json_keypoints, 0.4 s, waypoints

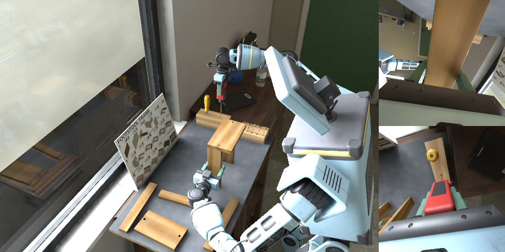R 598 -366 1091, 0 0 -100, 0 -100 0, 42. L 454 50 970, 1 -100 1, 100 1 0, 64. Base. Camera 37 1062 2078, 37 -69 -62, -89 -45 -4
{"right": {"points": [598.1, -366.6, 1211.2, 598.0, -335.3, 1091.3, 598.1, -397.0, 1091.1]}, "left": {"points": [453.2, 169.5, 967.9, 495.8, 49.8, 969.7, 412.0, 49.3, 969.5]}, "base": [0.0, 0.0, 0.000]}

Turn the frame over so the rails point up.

{"right": {"points": [600.0, -365.9, 1193.3, 599.9, -339.5, 1073.4, 600.0, -391.3, 1073.2]}, "left": {"points": [453.1, 169.6, 967.2, 490.4, 49.8, 968.8, 416.6, 49.5, 968.4]}, "base": [0.0, 0.1, 0.000]}
